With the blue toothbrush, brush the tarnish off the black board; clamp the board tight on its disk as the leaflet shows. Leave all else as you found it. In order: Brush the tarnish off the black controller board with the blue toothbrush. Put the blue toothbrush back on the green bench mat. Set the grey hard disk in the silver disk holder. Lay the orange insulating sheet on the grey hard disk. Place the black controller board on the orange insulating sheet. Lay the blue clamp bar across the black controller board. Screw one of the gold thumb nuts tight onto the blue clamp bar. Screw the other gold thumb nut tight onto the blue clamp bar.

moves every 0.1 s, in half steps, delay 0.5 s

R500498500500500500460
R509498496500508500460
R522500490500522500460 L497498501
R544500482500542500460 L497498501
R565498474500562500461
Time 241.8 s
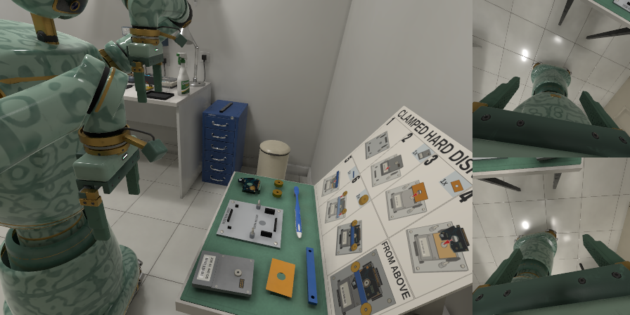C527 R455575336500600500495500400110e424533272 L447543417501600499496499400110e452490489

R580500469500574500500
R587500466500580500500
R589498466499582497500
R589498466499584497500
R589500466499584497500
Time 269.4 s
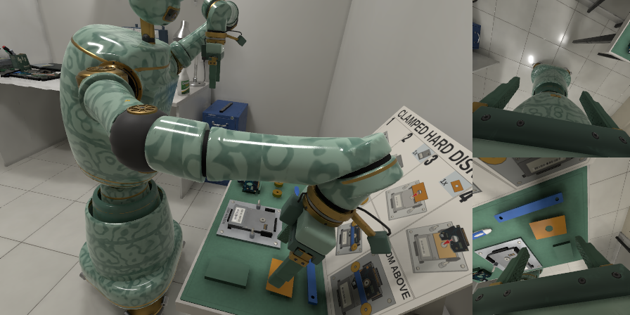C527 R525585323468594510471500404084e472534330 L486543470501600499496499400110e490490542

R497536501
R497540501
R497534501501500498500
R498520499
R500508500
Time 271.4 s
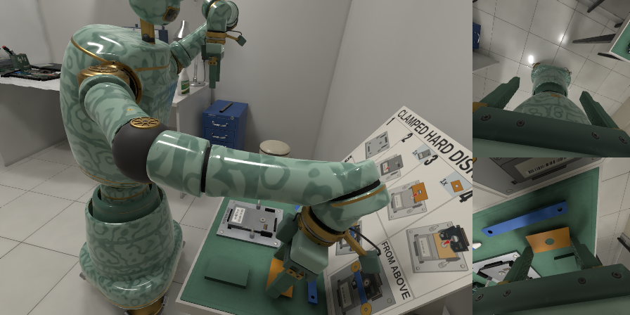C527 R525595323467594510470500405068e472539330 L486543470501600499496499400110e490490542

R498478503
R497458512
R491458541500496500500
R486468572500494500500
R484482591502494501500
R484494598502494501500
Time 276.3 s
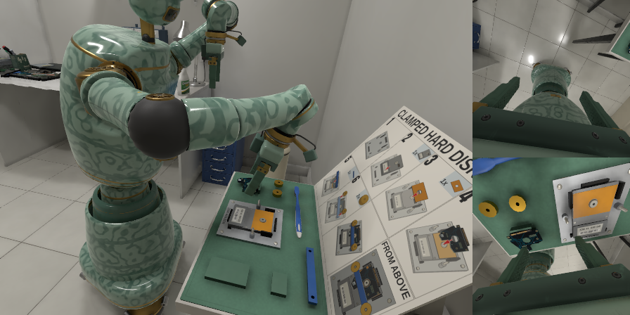C527 R516584382467594505482499402083e478531335 L486543470501600499496499400110e490490542

hold
hold
R498518499
R501536498
R501540498
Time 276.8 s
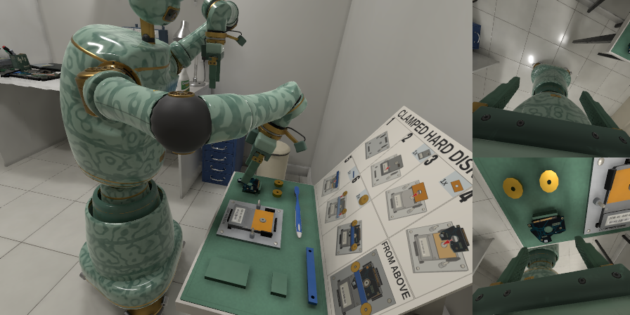C527 R515585394466594505484499401083e483531340 L486543470501600499496499400110e490490542

R500532500
R498518499
hold
R500500500
R499500502499500497494
hold
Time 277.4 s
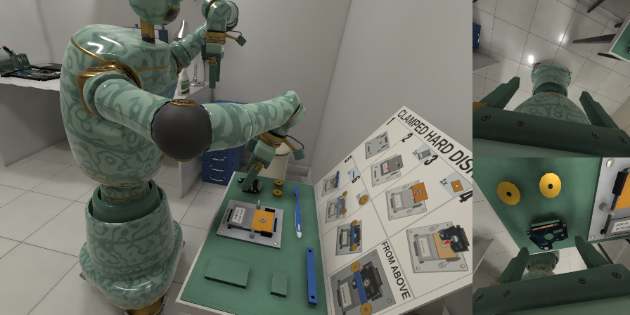C527 R515592394466594505484499401083e483535340 L486543470501600499496499400110e490490542

R498498499500500500494
hold
R500498500500500500494
hold
R499498502500500500494
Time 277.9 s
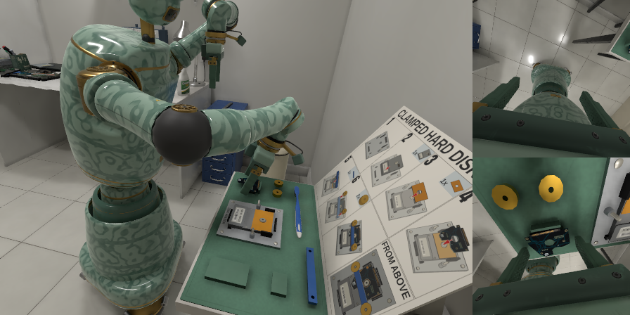C527 R515594394467594505484499401078e483536340 L486543470501600499496499400110e490490542

hold
R498500499500500500494
hold
hold
R500478496
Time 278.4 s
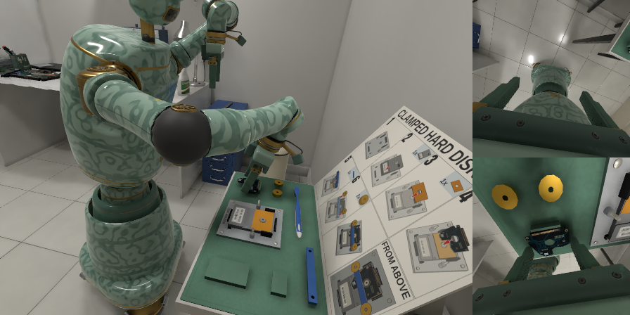C527 R515594394467594505484499401067e483536339 L486543470501600499496499400110e490490542

R501458487
R505460454
R509474421
R513488402500502500500
R514496398
R515498403
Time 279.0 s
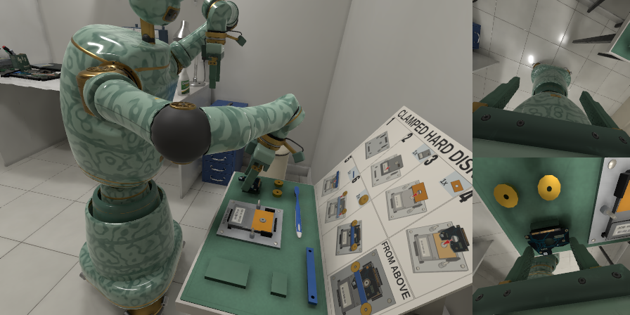C527 R515591393467594505484499401065e483535339 L486543470501600499496499400110e490490542

R514498412
R509500433
R505500458
R503498480
R501498494
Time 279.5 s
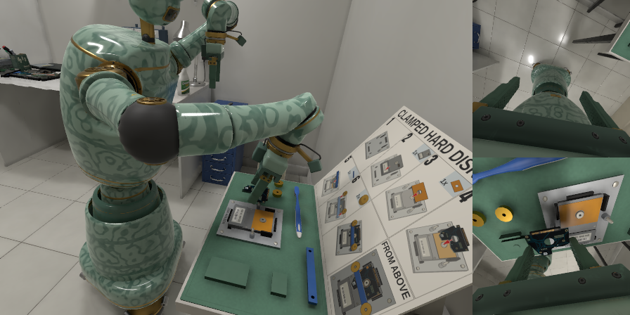C527 R518586370466594506483500402065e474532332 L486543470501600499496499400110e490490542

hold
R499500502500502500500
hold
hold
R497502501500498500500
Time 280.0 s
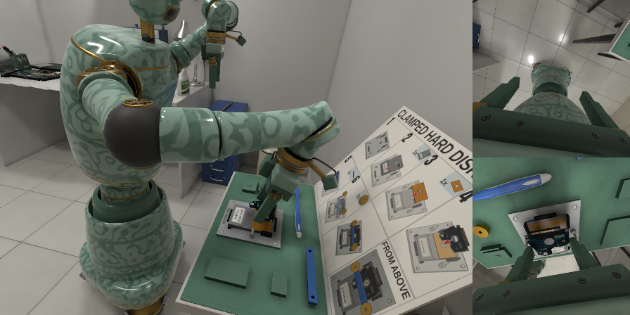C527 R520586357466594505483500401065e471532329 L486543470501600499496499400110e490490542

R497506501500496500500
R498514499
R498522499
R498522499
R499516502
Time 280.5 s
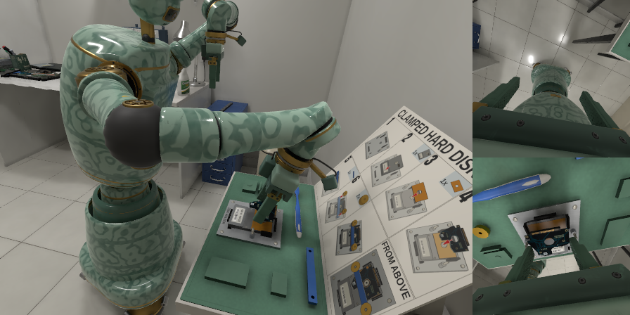C527 R520586357466594506482499402065e471532329 L486543470501600499496499400110e490490542

R499512502
R500508500
R500504500
hold
R497502501500500500504
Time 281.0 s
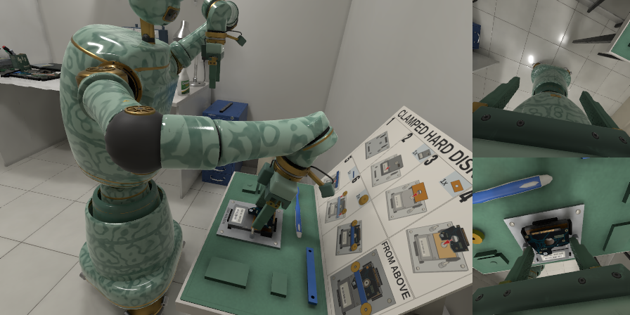C527 R520591357466594505484499401065e471535329 L486543470501600499496499400110e490490542

hold
hold
hold
hold
R498502499500500500510
R498502499500500500505
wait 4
R499496502
R499488502
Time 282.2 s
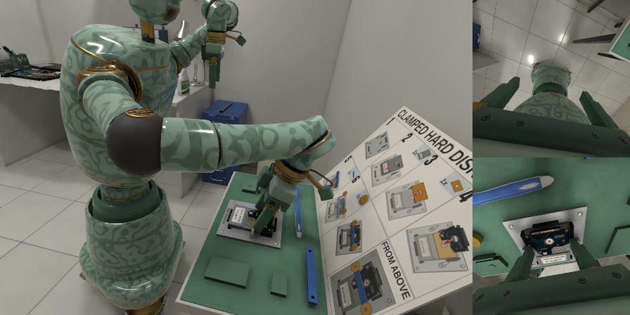C527 R520593357467594505484500401065e471536329 L486543470501600499496499400110e490490542

R498476499
R498466499
R501462494500498500462
R509464485501494498500
R515474476502480497500
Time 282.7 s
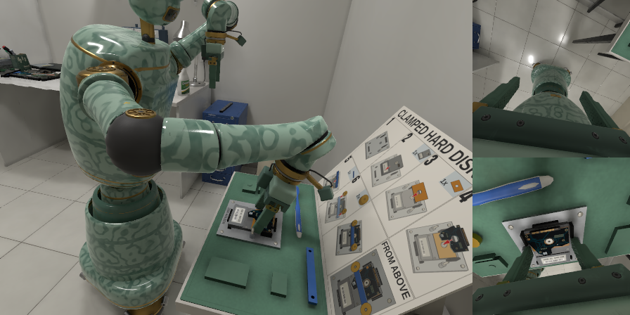C527 R520593357466594505484499401070e471536329 L486543470501600499496499400110e490490542

R518486471505460491500e502512501
R521496466507446488500
R524502461507442488500
R526504457507442488500
R529504457507442488500
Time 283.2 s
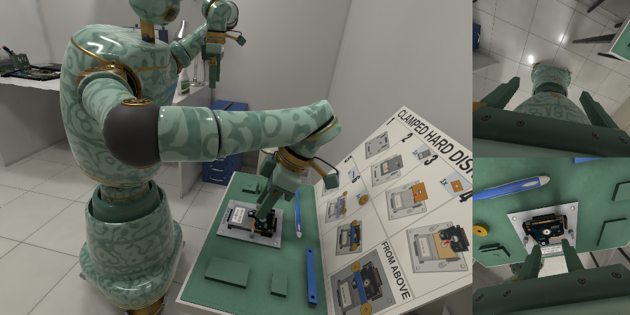C527 R521585355467594505486500401031e470532329 L486543470501600499496499400110e490490542

R529504457506442487500
R528504458507442485500
R529504457508444486500
R529504457507444488500
R530504460507442488500
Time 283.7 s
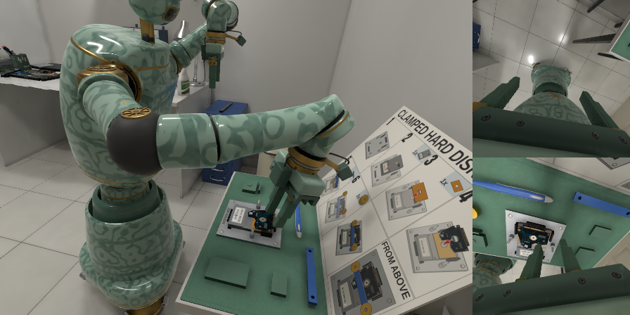C527 R527583346475597498533506406032e471536329 L486543470501600499496499400110e490490542

R530504460507442485500
R528502463507446485500
R522502469505454489500
R515500479502468492500
R508500491502486497500
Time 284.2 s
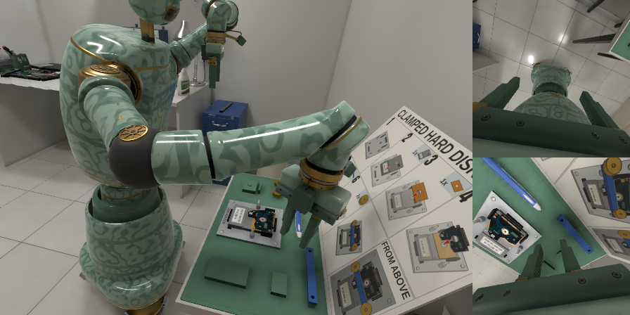C527 R535585334488599496577506437032e471542330 L486543470501600499496499400110e490490542

hold
R500498500
hold
hold
R497516501498500499500
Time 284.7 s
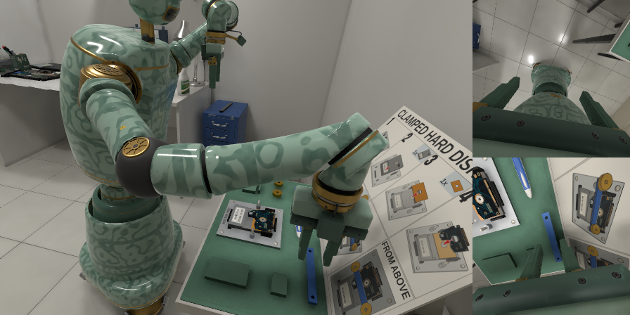C527 R542586325499600499597500477032e472547331 L486543470501600499496499400110e490490542

R497534501
R497538501
R498532499
R498518499
R497506501
hold
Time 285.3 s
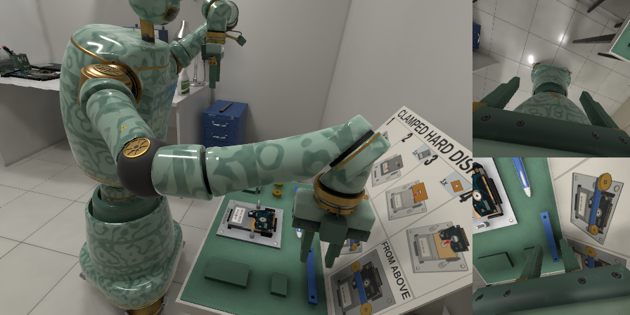C527 R542587324500600499598500478032e472547331 L486543470501600499496499400110e490490542

hold
R500498500500500500468
hold
hold
hold
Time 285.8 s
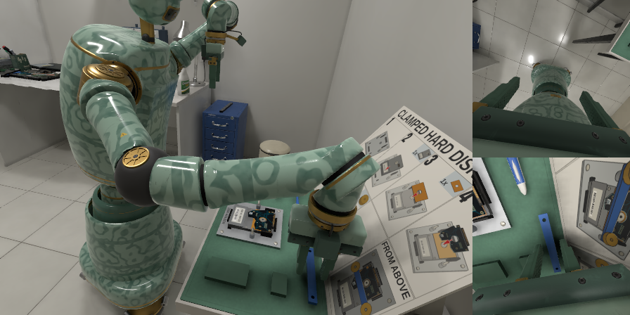C527 R542595324500600499598500478032e470550331 L486543470501600499496499400110e490490542

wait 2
R494476506
R487456518
R467460546
R450476573
R438490589
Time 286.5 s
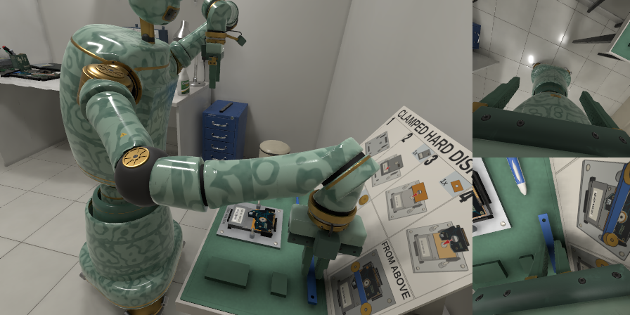C527 R542595324500600499598500478013e471550331 L486543470501600499496499400110e490490542

R435498594
R437502588
R443502580
R458500561
R473498540
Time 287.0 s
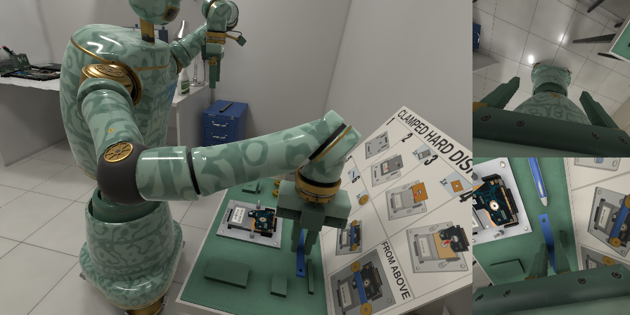C527 R536587333501600498598499478013e465547327 L486543470501600499496499400110e490490542

R485500521
hold
hold
hold
R501500503
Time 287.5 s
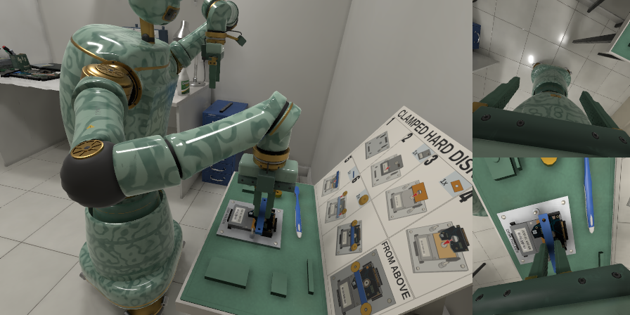C527 R521587355501600498598499478013e457545323 L486543470501600499496499400110e490490542

R502502504
R502508501
R500512500
R498512499
R498514499
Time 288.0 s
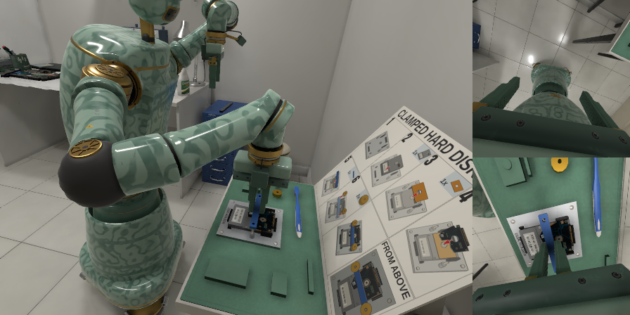C527 R519587357500600499598499478013e457545323 L486543470501600499496499400110e490490542

R498522499
R500528500
R500526500
R498522499
R498518499
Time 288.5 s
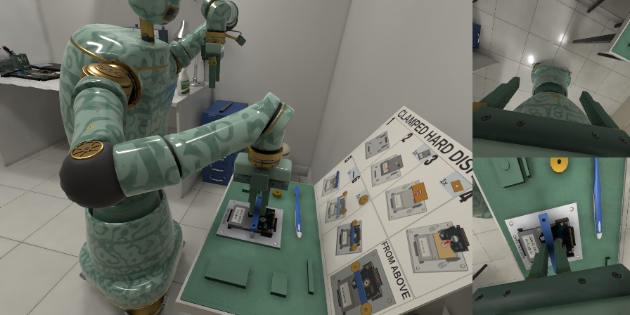C527 R519589358501600499598499478013e457546323 L485542470501600499496499400110e490490542

hold
hold
hold
R498502499
R498490499
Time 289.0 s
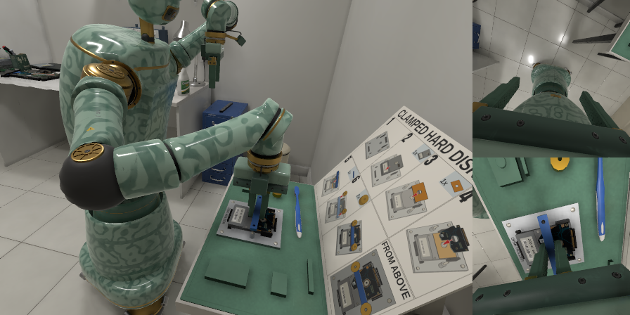C527 R519591358501600499598499478013e457547323 L485543470501600499496499400110e490490542

R500478500
R499470502
R499480502
hold
hold
hold
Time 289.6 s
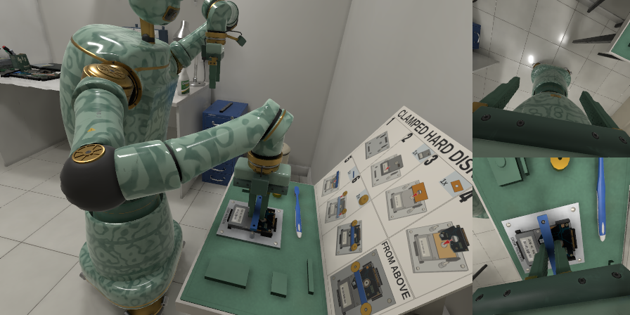C527 R519591358500600499598500478013e457547323 L486543470501600499496499400110e490490542

R508498486
R519500469
R531500449
R544500433
R552500424
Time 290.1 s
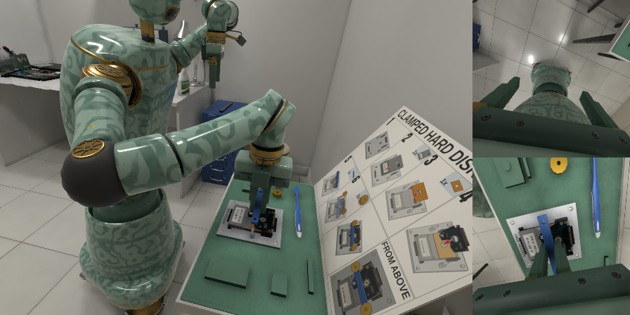C527 R519587358500600499598500478013e458545323 L486543470501600499496499400110e490490542

R555502419
R554502416
R552502419
R541514438
R528526458
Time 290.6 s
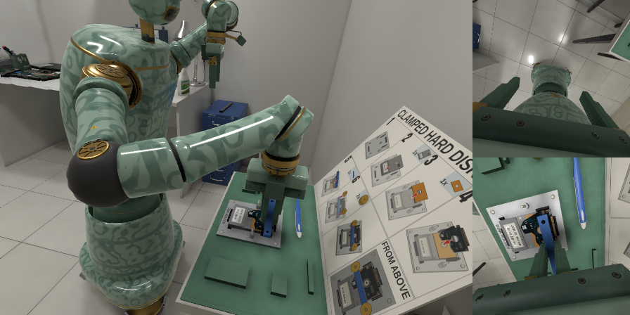C527 R526587347500600500598500478013e460546324 L486543470501600499496499400110e490490542

R514530478
R504526493
R498522499
R499518502500500500500
R500510500
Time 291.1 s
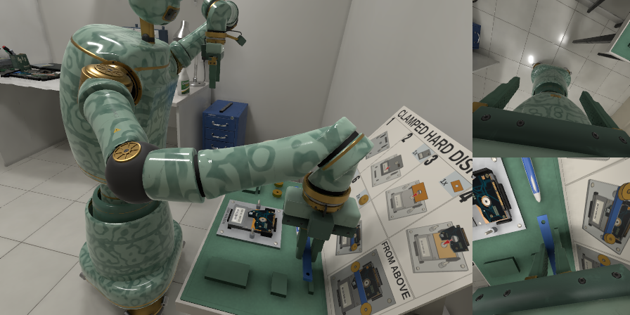C527 R540589327499600500598501478013e469548330 L486543470501600499496499400110e490490542

R500504500500500500510
R497500501500500500508
R497498501
R500498500
hold
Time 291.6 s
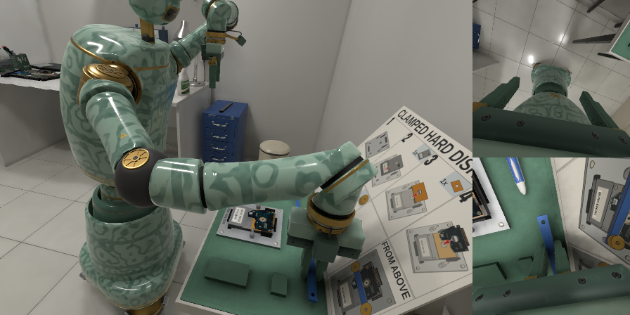C527 R542596324500600499598500478013e470551331 L486543470501600499496499400110e490490542

R500492500
R497486501
R497488501
R500490500
hold
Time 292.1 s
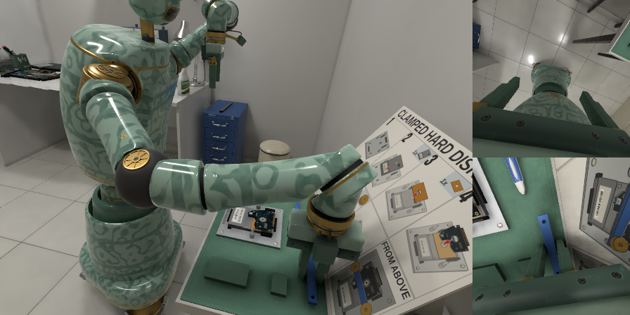C527 R542597324500600499598500478021e470551331 L486543470501600499496499400110e490490542

hold
hold
R497500501500500500479
hold
hold
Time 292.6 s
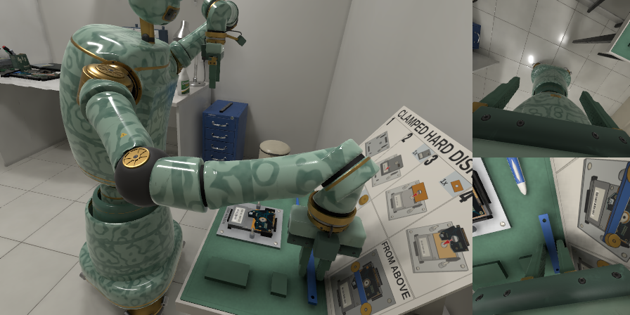C527 R542595324500600499598500478021e471551331 L486543470501600499496499400110e490490542

R500498500
hold
hold
hold
R497480501
